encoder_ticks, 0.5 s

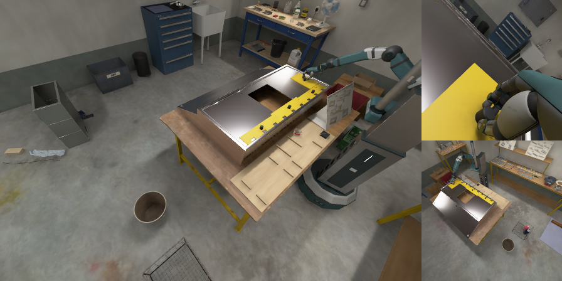R joints -71 55 74 9 -2, 279 691 222, 5 6 -100, 29 95 7, 16, tips 16 33 124, 24 65 125, 6 64 124. Torso joints 721. Base. Camera -1483 615 1087, 54 33 -77, 57 -82 5
1236,2675,2894,2156,2022,16,16,33,124,24,65,125,6,64,124,721,0,0,2048

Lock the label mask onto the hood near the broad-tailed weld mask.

1233,2673,2904,2141,2018,2,17,47,119,22,56,123,6,58,122,721,0,0,2048
